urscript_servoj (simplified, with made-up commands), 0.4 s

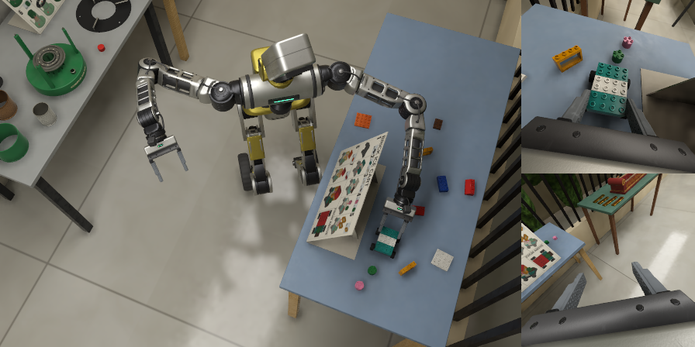R joints 84 124 -58 123 -60 56 -13, 332 -437 309, 79 22 -57, 26 -97 0, 82. L joints 72 60 -84 80 -79 34 -24, 609 305 55, 62 -41 -67, -56 -83 0, 62. Torso joints 285. Base. Camera 1132 -199 1914, -42 3 -91, 18 98 -4
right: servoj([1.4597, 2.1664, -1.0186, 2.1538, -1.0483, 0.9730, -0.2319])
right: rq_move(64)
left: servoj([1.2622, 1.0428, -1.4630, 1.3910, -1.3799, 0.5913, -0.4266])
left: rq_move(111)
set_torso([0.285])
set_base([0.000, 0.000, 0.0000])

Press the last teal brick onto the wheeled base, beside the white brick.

right: servoj([1.4588, 2.1647, -1.0151, 2.1520, -1.0477, 0.9755, -0.2304])
left: servoj([1.2668, 1.0417, -1.4617, 1.3912, -1.3812, 0.6026, -0.4197])
left: rq_move(134)
set_base([0.000, 0.000, -0.0003])
